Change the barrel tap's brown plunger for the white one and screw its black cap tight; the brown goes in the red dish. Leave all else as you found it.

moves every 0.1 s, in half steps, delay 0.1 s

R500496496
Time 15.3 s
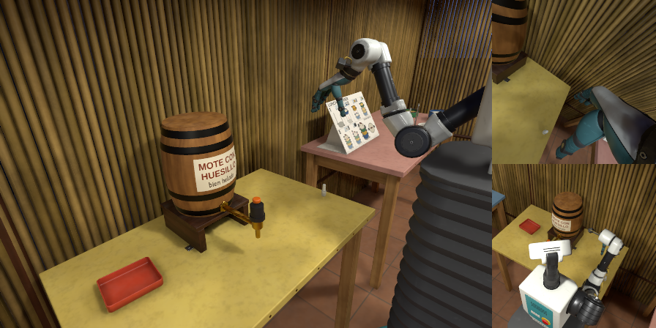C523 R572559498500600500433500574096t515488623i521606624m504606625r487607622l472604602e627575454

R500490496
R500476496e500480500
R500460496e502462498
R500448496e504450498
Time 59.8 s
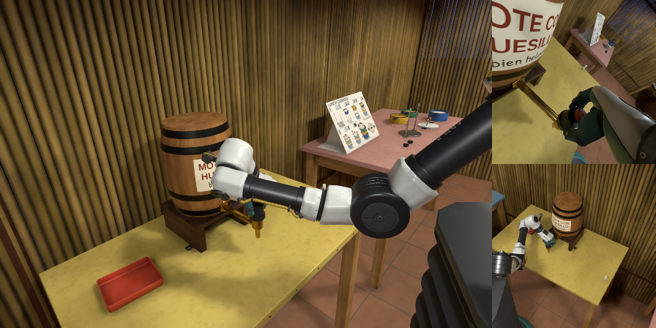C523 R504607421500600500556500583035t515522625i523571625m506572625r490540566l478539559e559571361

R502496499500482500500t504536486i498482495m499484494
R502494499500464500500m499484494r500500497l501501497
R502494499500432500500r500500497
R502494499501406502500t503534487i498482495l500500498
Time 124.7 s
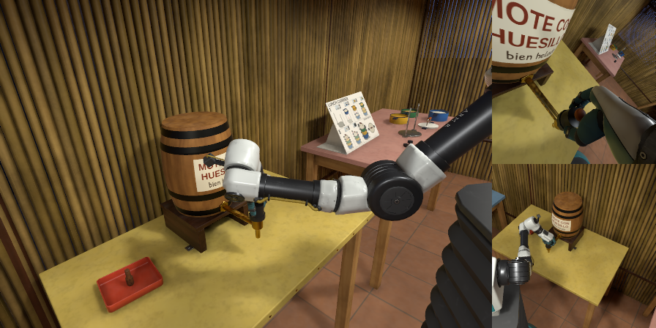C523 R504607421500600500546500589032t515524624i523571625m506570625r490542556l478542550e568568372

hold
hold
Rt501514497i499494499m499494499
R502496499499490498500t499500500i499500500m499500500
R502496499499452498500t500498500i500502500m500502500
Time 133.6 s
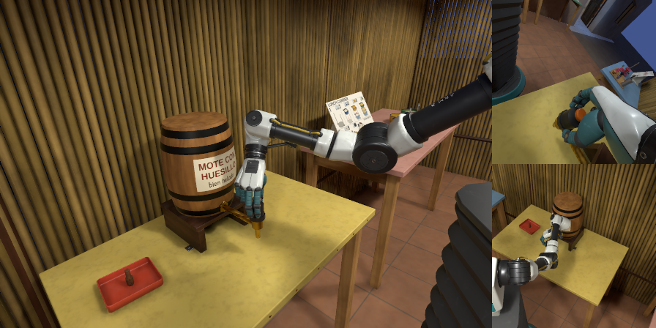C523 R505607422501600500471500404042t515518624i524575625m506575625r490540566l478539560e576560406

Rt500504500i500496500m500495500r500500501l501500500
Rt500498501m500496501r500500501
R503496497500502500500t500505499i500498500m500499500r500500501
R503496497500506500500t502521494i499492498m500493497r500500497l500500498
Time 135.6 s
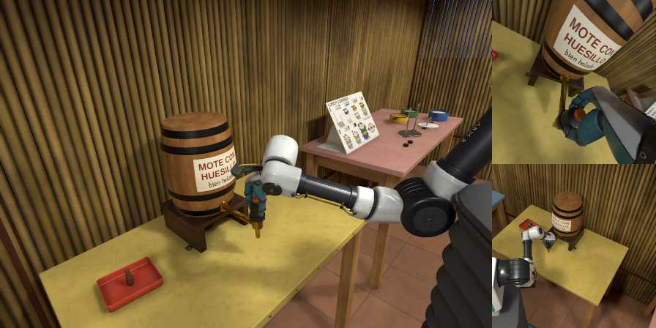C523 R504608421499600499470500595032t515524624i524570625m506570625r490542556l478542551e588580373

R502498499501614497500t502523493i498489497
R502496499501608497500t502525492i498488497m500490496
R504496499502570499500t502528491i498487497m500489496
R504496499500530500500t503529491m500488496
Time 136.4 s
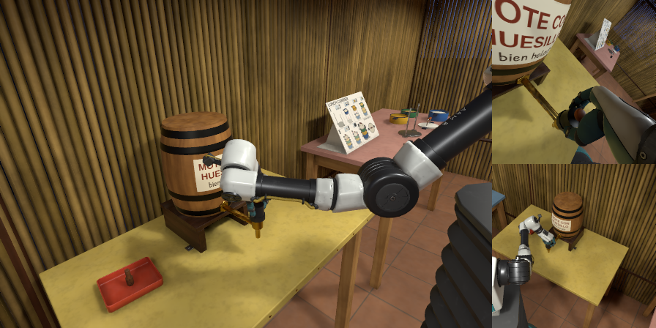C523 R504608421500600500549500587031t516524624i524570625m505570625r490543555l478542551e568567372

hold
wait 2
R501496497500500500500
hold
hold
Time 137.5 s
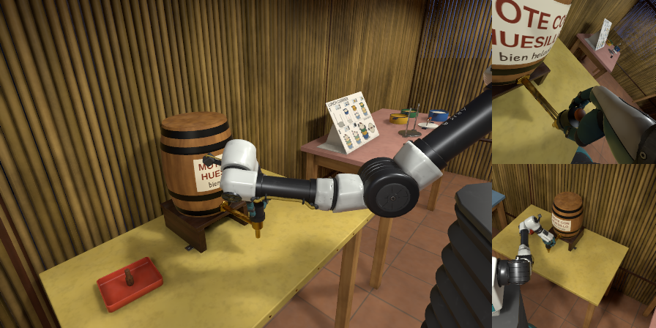C523 R504608421500600500547500588033t515523624i524571625m506571625r490543555l478542551e568568372

R504498499500386500500t500495500i500506500m500506500r500500501
R504496499501382502500t499492500i500507500m500508500r500497503l500499501
R502496499501380502500i500504500m500504500r500498506l501498505
R499496498501380502500t500497500m501501500r500499504l500498504
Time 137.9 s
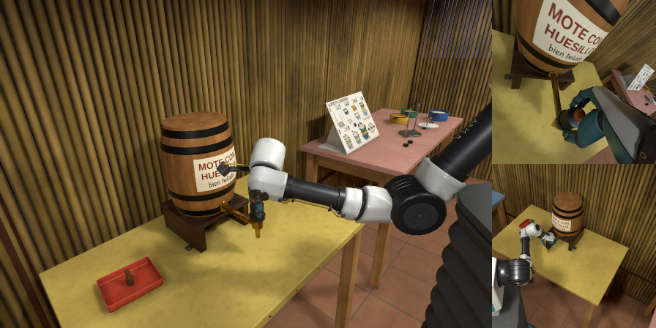C523 R505608422501600499479501598044t515517624i524577625m505577625r490542557l478541551e584579372

R499496498501380502500t500501500r500500506l501498504
R500496496499382503500t500501500r500501504l500499505
R500496496498382501500
R500496496498384501500r500500502
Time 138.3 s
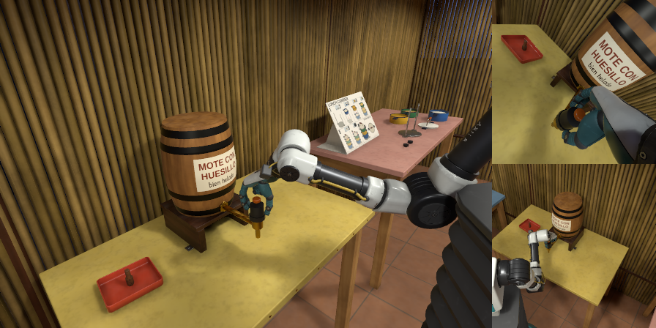C523 R505608422501600501413500550048t515515624i524578625m506578625r490540564l479539557e598582384

R499496498498386501500
R499496498498388501500
R499494498498386501500l501500500
R500494496496386500500
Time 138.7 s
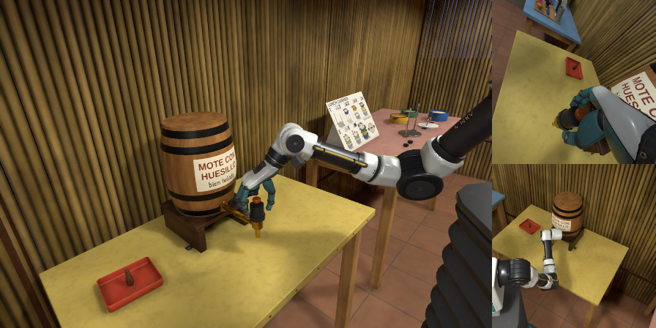C523 R505608422501600502404501472048t515515624i524578625m506578625r490540566l478539559e600575403

R499494496496388500500
R499494498497390499500
R500494496497412499500
R502492495497452499500
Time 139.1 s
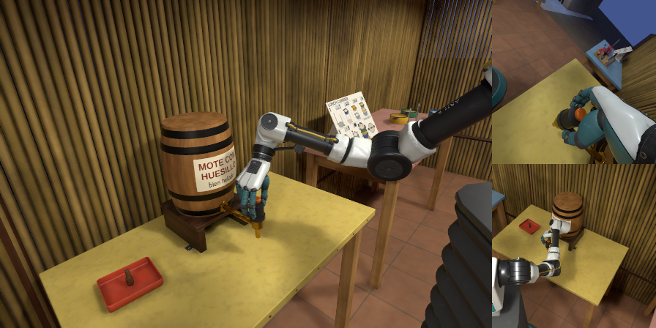C523 R505608422500600501451501413048t515515624i524578625m506578625r490540566l479539559e583564407

hold
hold
hold
Rt500506500i500495500m500495500
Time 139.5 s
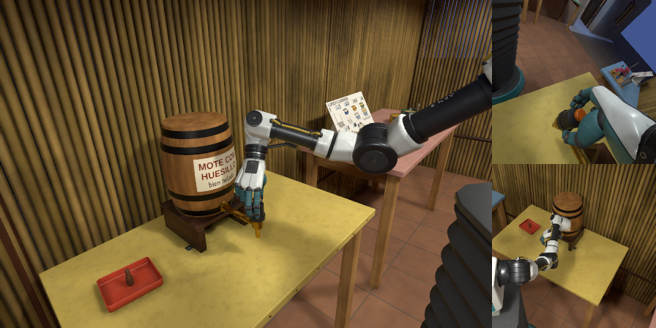C523 R505608422500600500471500404048t515515624i524578625m506578625r490540566l479539559e576560406

R499496496501502502500t500512500i500489500m500489500
Rt500512500i500489500m500489500
R501496497500502500500t500504500i500496500m500496500
Rt501512497i499498499m500497498r500500499l500501499
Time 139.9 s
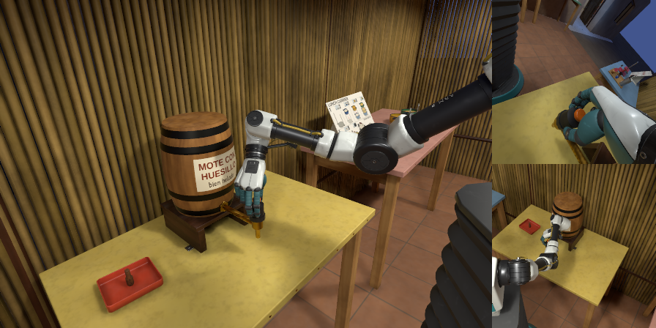C523 R504607422500600500470500405034t515522625i524571625m506571626r490540566l479539559e577561406

R504498499500504500500t502526492i498491498m499491496r500500497l500500498
R503498497500518500500t504534487i498485496m499485494l501500497
R502496495500536500500r500500497l501500497
R500496496500568500500t504534487i498481495m500481493r500500497
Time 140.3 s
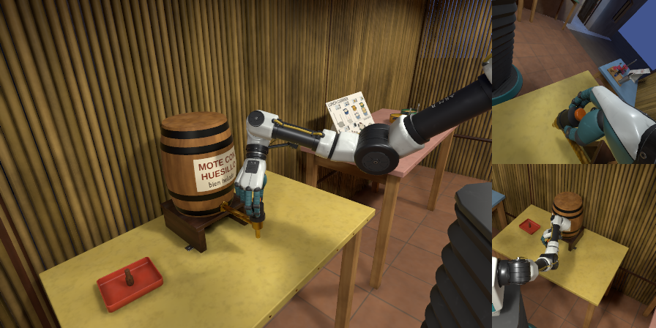C523 R505608422500600500465500406032t515525624i524571625m506571625r490540563l479539557e578561407

R500496496500596500500l500500498
R503496497501610502500r499500497l500500498
R503498497501610502500l500500498
R500498496501612502500r500501497l500501498
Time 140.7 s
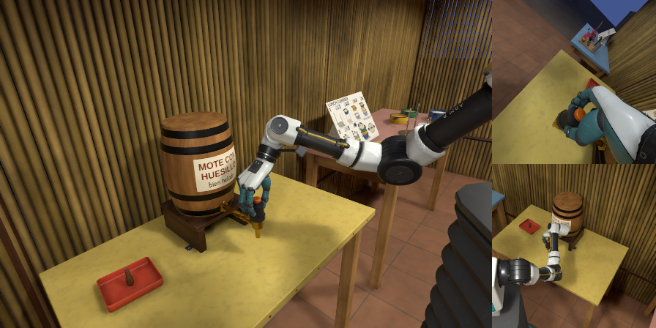C523 R505608422501600500419500442031t514524624i525570625m506570625r490540560l479539554e594571407

R500498496500614500500
R501498497502616499500
R499498498502614499500r499501499l500501499
R501496497502590499500
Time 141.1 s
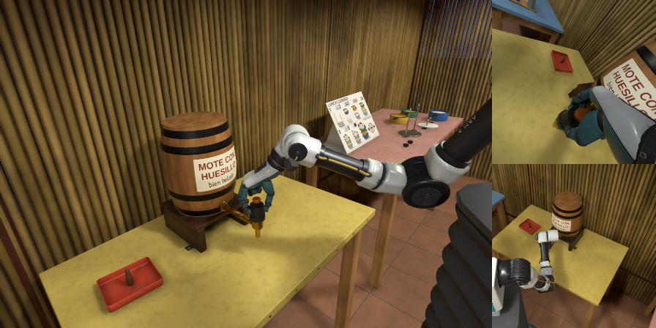C523 R505608421500600499401500517031t514524624i525570625m506570625r490541557l479540552e601580394

R501496497502564499500
R500496500502546499500t506535486r500501499l500501499
R502496499502540499500
R501496497502540499500
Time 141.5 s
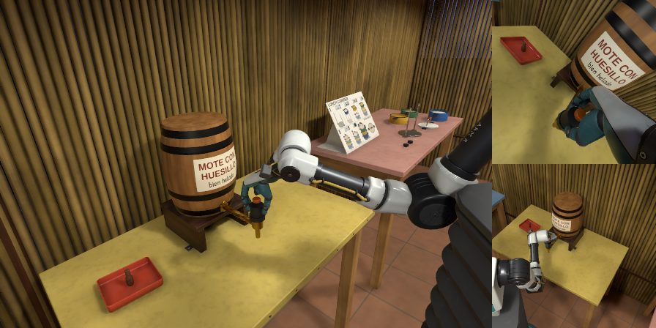C523 R505608421499600499422500563031t514524624i525570625m506570625r490542557l478541552e596583381

R499496498501542497500
R499496498501540497500
R501496497502540499500
R501496497500540500500
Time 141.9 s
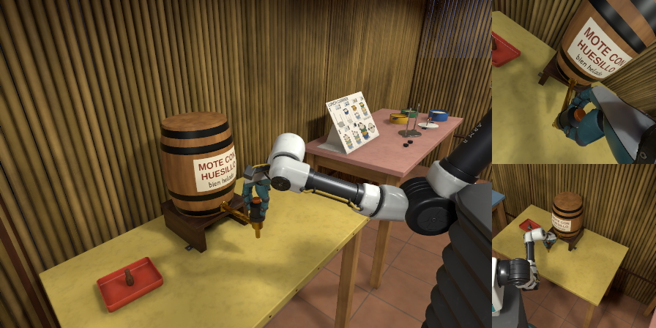C523 R505608421500600500443500582031t515524624i525570625m506570625r490542556l478542551e591582375

R501496497500540500500
R502496499500540500500
R502496499500542500500
R502496499500542500500t508535486
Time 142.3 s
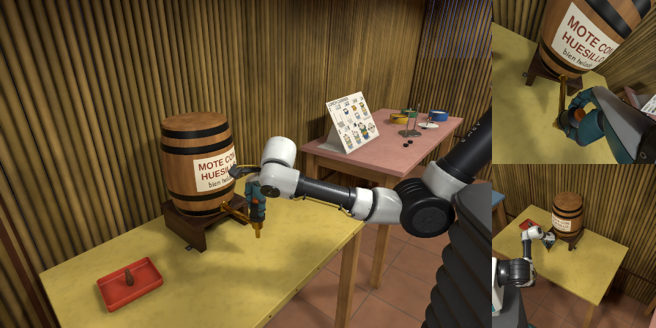C523 R504608421499600500468500595031t513524624i525570625m507570625r490542556l478542551e586580372

R502496499502542499500
R504496499499540498500
R504496499499540498500
R504496499500532500500t511536486i496483494
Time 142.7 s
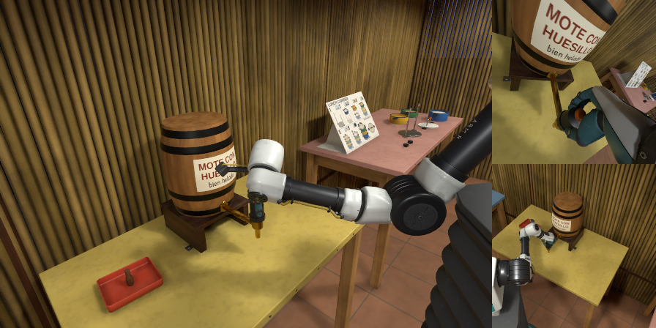C523 R504608421500600500496500600031t512524624i525569625m507570625r490542556l478542551e580577370

R504496499500522500500
R504496499500516500500
R504496499500516500500t514536486
R506496498500516500500
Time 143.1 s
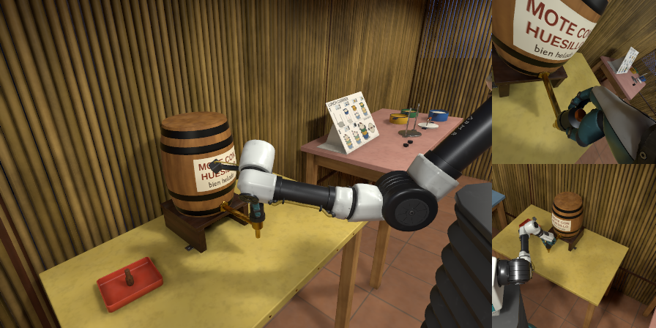C523 R504608421499600500512500599030t510524624i525568625m507570625r490542556l478542551e576574370

R506496498499516498500
R501496497500496500500t516536486i496482495
hold
Rt517536485i496482494
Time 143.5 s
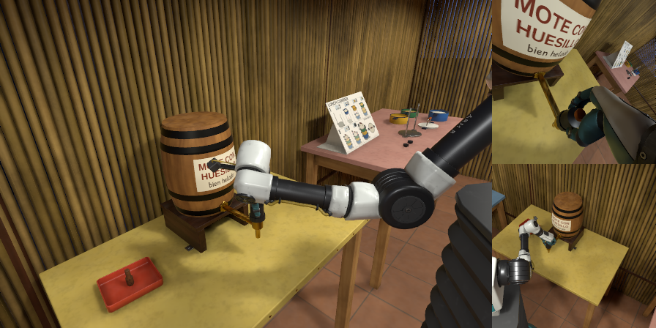C523 R504608421500600500518500598030t510524624i525569625m507570625r490542556l478542551e575573371

hold
hold
R499496498500498500500t511525493i498488497m499488496
R499496498500492500500t503506499i500497499m500497499
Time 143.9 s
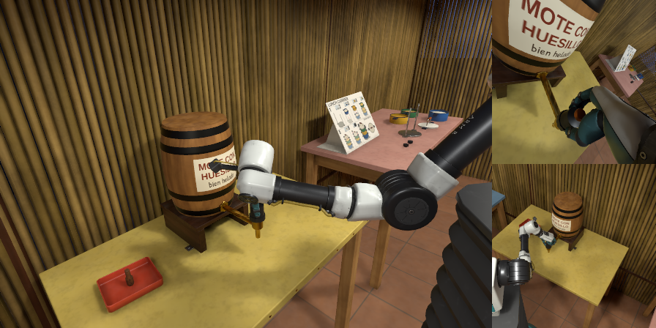C523 R504608421500600500514500599031t512524624i523570625m507570625r490542556l478542551e576574370

R499496498500490500500t500498500i500501500m500501500
R499492498500488500500t500497500i500503500m500504500
R501474497500484500500t501493500i500506500m500507500r500500501l500500501
R501452497500478500500t503481499i500519500m500520500r500500503l501498503
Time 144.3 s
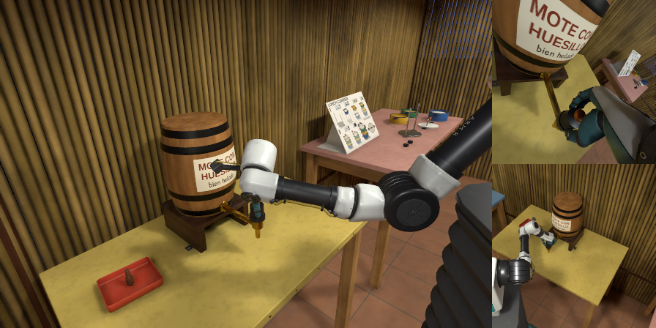C523 R504607422500600500506500600037t511520624i524572625m507573625r490542556l478542551e577575370

R508434499500470500500t503478500i500521500m500521500r500499503l501497504
R516428502500464500500t502485500i500514500m500514500r500498507l500499504
R536440509500462500500t501495500l500499503
R555458514500462500500r500500504
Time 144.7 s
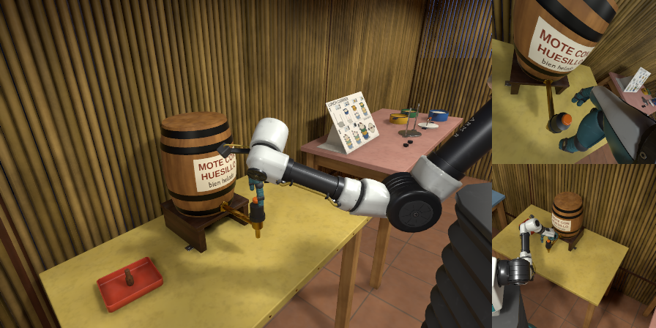C523 R506595422500600500485500599079t514500624i524593625m507593625r490541562l478540556e579576372

R570470519500464500500r500500502l501500502
R575474521500464500500r500500502l501500502
R575476521500464500500
R571478521502466499500l500500502
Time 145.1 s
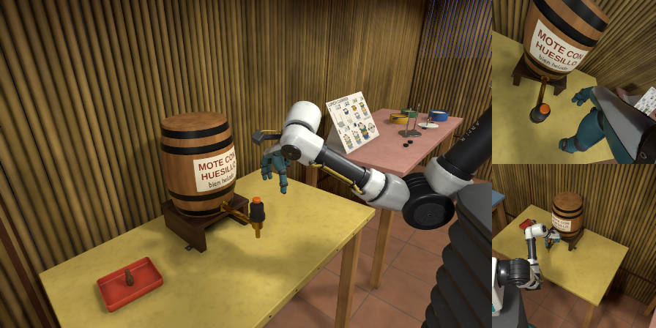C523 R520589427499600500460500592078t514500624i524593625m507594625r490540565l479539558e593581380

R558480515502472499500
R543484511499478498500
R525490503
hold
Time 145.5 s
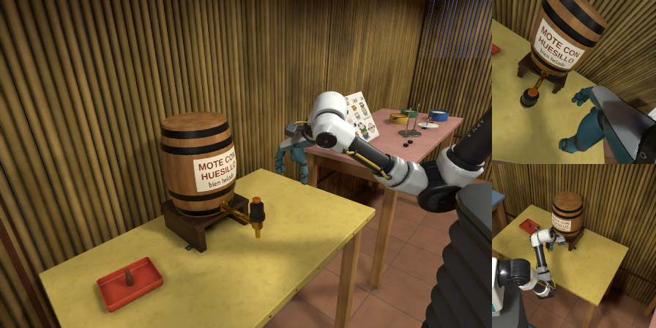C523 R531586430500600500443500582078t514500624i524593625m507594625r490540566l478539560e610582395

R499498496500500500500
hold
R499496498
hold
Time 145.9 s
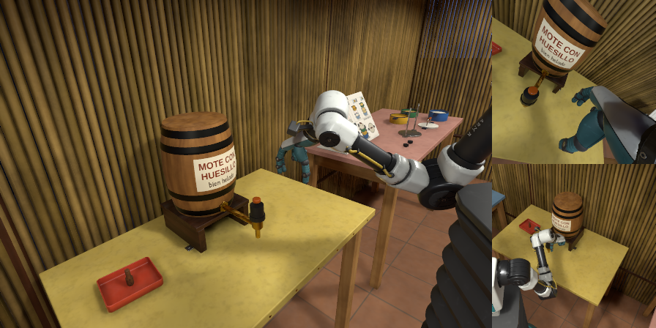C523 R531586430500600500443500582078t514500624i524593625m507594625r490540566l478539560e611581397

hold
hold
R499498498
hold
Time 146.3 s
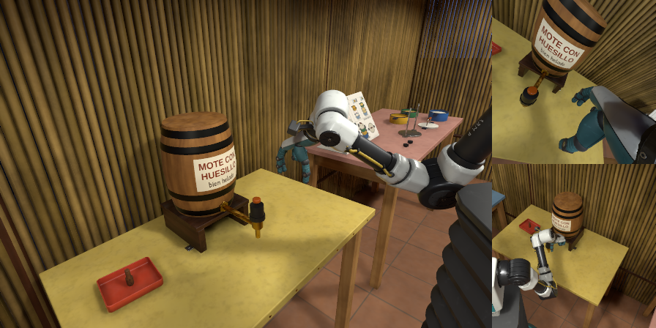C523 R531586430500600500443500582078t514500624i524593625m507594625r490540566l478539560e611581397

hold
hold
hold
hold
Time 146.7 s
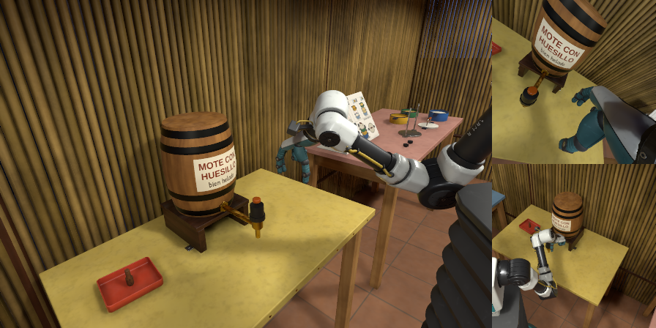C523 R531586430500600500443500582078t514500624i524593625m507594625r490540566l478539560e611581397

hold
hold
hold
hold
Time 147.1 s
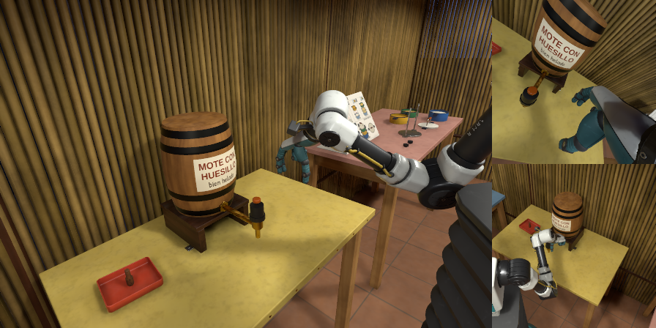C523 R531586430500600500443500582078t514500624i524593625m507594625r490540566l478539560e611581397

done
